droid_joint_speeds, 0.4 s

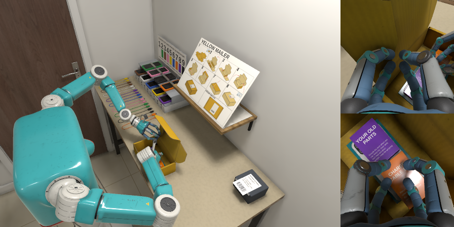R joints 65 42 -74 116 -131 60 -2, 437 -37 903, 37 43 -83, 16 -90 -40, 32, tips 0 -22 123, 22 0 123, 0 23 123, -22 0 123. L joints 85 55 -106 116 -25 -28 -107, 498 60 973, 58 -72 -38, -38 -65 66, 13, tips 0 13 124, 14 0 124, 0 -13 123, -13 0 123. Torso joints 464. Base. Camera 152 -762 1900, 35 67 -65, 89 -46 0

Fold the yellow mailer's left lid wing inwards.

[0.00, 0.00, 0.00, 0.00, 0.00, 0.00, 0.00, 0.67, 0.000, 0.000, 0.000, 0.000, 0.000, 0.000, 0.000, 0.000, 0.000, 0.003, 0.000, -0.002, -0.01, -0.01, 0.02, -0.06, -0.01, 0.05, 0.02, 0.90, 0.000, 0.000, 0.000, -0.002, 0.000, 0.000, 0.000, 0.000, 0.000, 0.000, 0.000, 0.000, 0.000, 0.000, 0.000, 0.000]
